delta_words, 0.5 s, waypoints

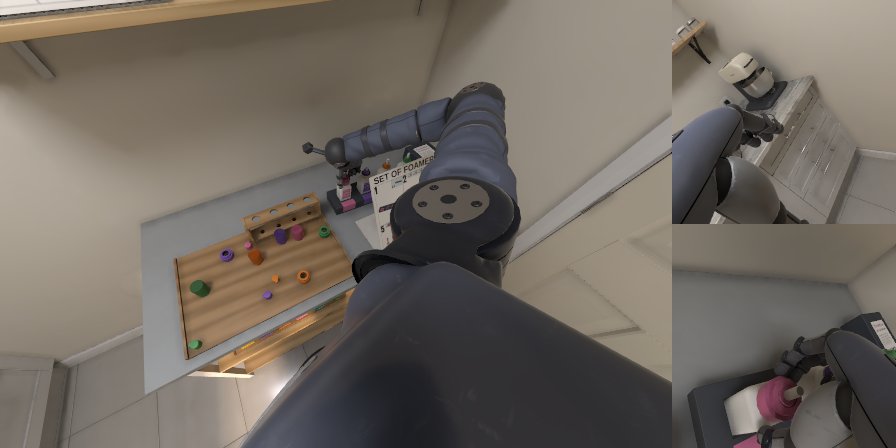R 30 575 600, 0 100 0, 37 0 93, 50, tips 15 14 124, 24 80 125, 6 79 125, -10 40 66, -21 39 59. L -553 316 -188, -33 94 10, 90 34 -26, 96, tips 15 12 123, 21 -106 124, 4 -106 125, -13 -107 122, -28 -104 102. Base. Head -54 55. Camera 702, 0 82 57, 100 0 0

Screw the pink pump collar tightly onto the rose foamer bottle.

R right 2 ccw 46 open 1t500500500i500500500m500501500r500500500l500500500 L right 0 tipaway 0 B500500499 E500500
